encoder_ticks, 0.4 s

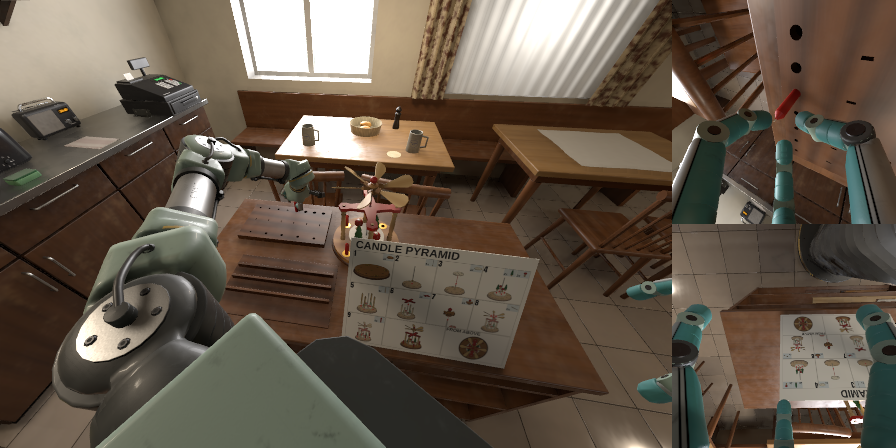R joints 105 45 -75 116 -120 137 114, 402 -204 391, 0 0 -100, 0 100 0, 142, tips 0 -82 147, 71 41 147, -71 41 147. L joints 91 62 -123 72 -136 62 -105, 542 646 105, 26 49 -83, -39 -73 -56, 28, tips 0 22 147, 19 -11 146, -19 -11 147. Torso joints 449. Base. Head 40 44. Camera 90 55 668, 55 46 -69, 64 -77 0
3244,2558,1195,3371,680,3610,3348,142,0,-82,147,71,41,147,-71,41,147,3083,2757,646,2871,502,2758,853,28,0,22,147,19,-11,146,-19,-11,147,449,0,0,2048,2502,2545

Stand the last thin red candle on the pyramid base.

3244,2558,1195,3371,680,3610,3348,142,0,-82,147,71,41,147,-71,41,147,3072,2756,648,2866,499,2745,861,28,0,22,147,19,-11,147,-19,-11,147,449,0,0,2048,2501,2545
